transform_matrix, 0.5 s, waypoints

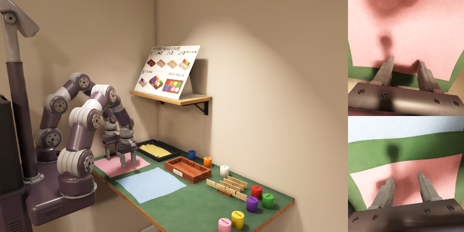R 409 57 30, -1 -1 -100, -100 -1 1, 52. L 408 236 30, 0 0 -100, -100 -1 0, 52. Base. Camera -219 -1086 613, 62 75 -24, 77 -64 0
right matrix: 0.009 -1.000 -0.005 0.409 -1.000 -0.009 -0.005 0.057 0.005 0.005 -1.000 0.030; gripper: 0.052
left matrix: 0.012 -1.000 0.003 0.408 -1.000 -0.012 0.000 0.236 0.000 -0.003 -1.000 0.030; gripper: 0.052
base: 0.000 0.000 0.000

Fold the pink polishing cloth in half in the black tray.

right matrix: 0.009 -1.000 -0.005 0.412 -1.000 -0.009 -0.005 0.056 0.005 0.005 -1.000 0.017; gripper: 0.042
left matrix: 0.012 -1.000 0.008 0.409 -1.000 -0.012 0.001 0.236 0.000 -0.008 -1.000 0.019; gripper: 0.042
